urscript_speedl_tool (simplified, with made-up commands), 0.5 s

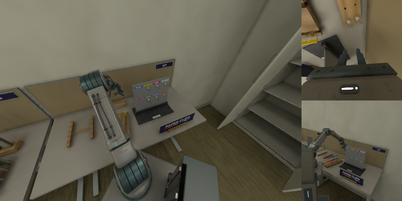R -266 592 740, 40 84 35, -27 -26 93, 28. Base. Head -69 43. Camera 787, 0 68 73, 100 0 0

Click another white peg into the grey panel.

speedl(in_tool([0.153, -0.012, 0.103, -0.06, -0.37, -0.62]), a=5)
rq_move(189)
set_base([0.000, 0.000, 0.000])
set_head([0.00, 0.00])
